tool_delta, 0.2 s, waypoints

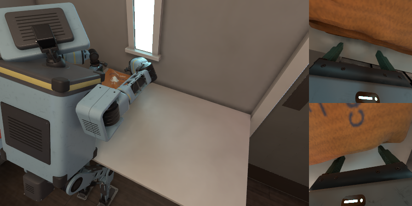R -107 850 1031, -1 100 0, 35 0 94, 100. L -425 851 1146, 1 100 -1, -35 0 -94, 99. Base. Camera 887, 4 70 71, 100 -5 0

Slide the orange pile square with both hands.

R503500500500500501500 L503500500 B500500500
